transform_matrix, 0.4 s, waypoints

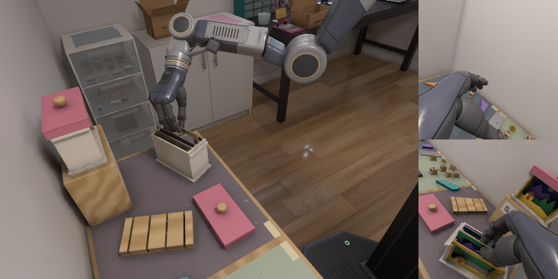R 531 -338 129, -3 24 -97, 81 57 12, 2, tips 14 37 125, 24 55 125, 6 53 126, -10 43 56, -22 42 50. L 430 322 272, 80 -33 -50, -44 -89 -13, 96, tips 15 12 123, 21 -106 124, 4 -106 125, -13 -107 122, -28 -104 102. Base. Camera 611 196 511, -22 -74 -63, -94 34 -8
right matrix: -0.586 0.810 -0.025 0.531 0.784 0.574 0.237 -0.338 0.206 0.119 -0.971 0.129; gripper: 0.002; thumb: 0.014 0.037 0.125; index: 0.024 0.055 0.125; middle: 0.006 0.053 0.126; ring: -0.010 0.043 0.056; little: -0.022 0.042 0.050
left matrix: 0.404 -0.443 0.800 0.430 -0.327 -0.887 -0.326 0.322 0.854 -0.130 -0.503 0.272; gripper: 0.096; thumb: 0.015 0.012 0.123; index: 0.021 -0.106 0.124; middle: 0.004 -0.106 0.125; ring: -0.013 -0.107 0.122; little: -0.028 -0.104 0.102
base: 0.000 0.000 0.000

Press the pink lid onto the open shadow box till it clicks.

right matrix: -0.492 0.871 0.007 0.524 0.855 0.481 0.193 -0.288 0.165 0.101 -0.981 0.152; gripper: 0.033; thumb: 0.015 0.022 0.125; index: 0.024 0.071 0.126; middle: 0.006 0.071 0.126; ring: -0.010 0.041 0.061; little: -0.021 0.040 0.055
left matrix: 0.403 -0.443 0.801 0.430 -0.326 -0.887 -0.326 0.322 0.855 -0.130 -0.502 0.272
